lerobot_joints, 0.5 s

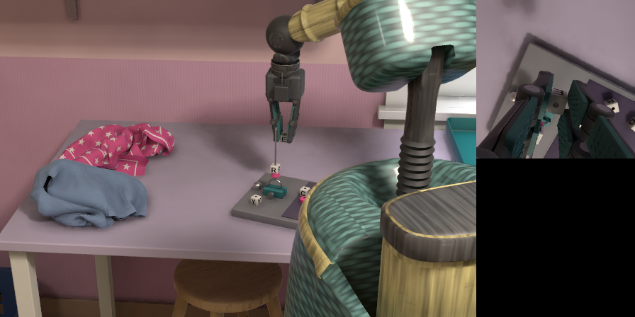R joints 138 17 34 92 -41 -62 71, 794 -103 150, 3 -2 -100, -53 -85 0, 17. Torso joints 433. Camera -774 502 870, 86 -27 -43, -30 -95 -1
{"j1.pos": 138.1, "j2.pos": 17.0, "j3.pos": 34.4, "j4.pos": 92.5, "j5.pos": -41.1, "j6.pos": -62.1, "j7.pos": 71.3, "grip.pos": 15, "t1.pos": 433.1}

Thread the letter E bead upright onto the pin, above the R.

{"j1.pos": 146.3, "j2.pos": 14.3, "j3.pos": 35.0, "j4.pos": 96.1, "j5.pos": -37.6, "j6.pos": -64.6, "j7.pos": 82.7, "grip.pos": 9, "t1.pos": 432.6}
